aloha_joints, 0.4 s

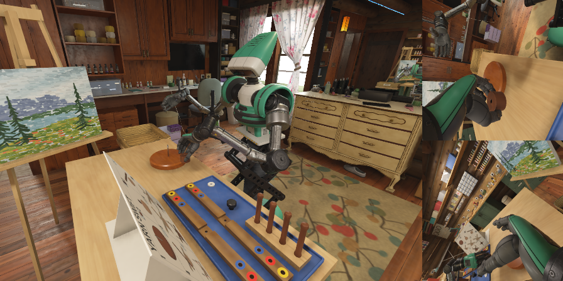R joints 19 41 5 125 -92 54 -107, 483 -135 288, 3 100 -3, 98 -3 -21, 96, tips 15 -12 123, 21 106 124, 4 106 125, -13 107 122, -28 104 102. L joints 32 39 -9 111 77 -86 -78, 505 190 100, 49 -7 -87, 16 99 1, 41, tips 15 -20 124, 21 -76 126, 4 -76 125, -12 -70 122, -27 -72 109. Torso joints 232. Base. Camera 707 1015 536, -34 -86 -39, -93 37 1
[0.551, 0.679, -0.157, 1.943, 1.345, -1.501, -1.363, 0.43, 0.015, -0.020, 0.124, 0.021, -0.076, 0.126, 0.004, -0.076, 0.125, -0.012, -0.070, 0.122, -0.027, -0.072, 0.109, 0.337, 0.720, 0.092, 2.184, -1.606, 0.948, -1.874, 1.00, 0.015, -0.012, 0.123, 0.021, 0.106, 0.124, 0.004, 0.106, 0.125, -0.013, 0.107, 0.122, -0.028, 0.104, 0.102, 0.232, 0.000, 0.000, 0.000]

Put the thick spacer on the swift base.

[0.796, 0.490, -0.377, 1.877, 1.186, -1.513, -1.185, 0.27, 0.017, -0.037, 0.121, 0.021, -0.063, 0.123, 0.005, -0.071, 0.124, -0.012, -0.071, 0.122, -0.027, -0.072, 0.109, 0.336, 0.720, 0.092, 2.183, -1.606, 0.948, -1.876, 1.00, 0.015, -0.012, 0.123, 0.021, 0.106, 0.124, 0.004, 0.106, 0.125, -0.013, 0.107, 0.122, -0.028, 0.104, 0.102, 0.233, 0.000, 0.000, 0.000]
